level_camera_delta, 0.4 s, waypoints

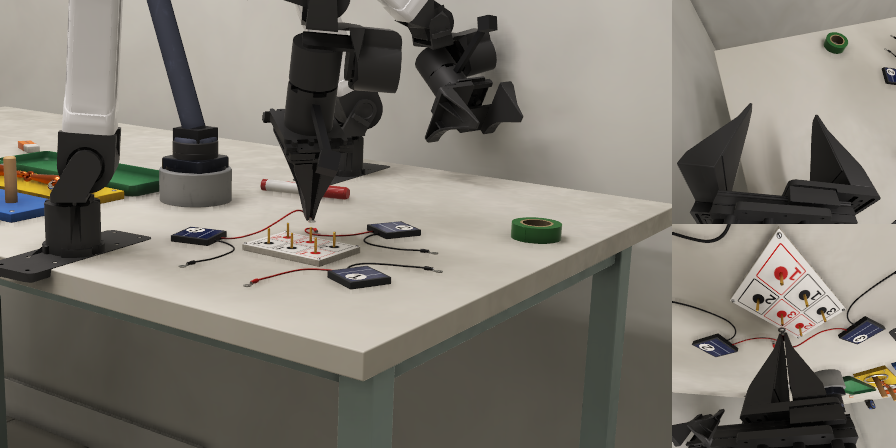R -24 288 1282, -10 94 32, -95 1 -32, 3. L 244 226 1659, 41 56 -72, -89 8 -44, 75. Camera 333, 1 23 97, 100 -2 0

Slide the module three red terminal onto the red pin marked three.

R500502498500500500497 L500500500
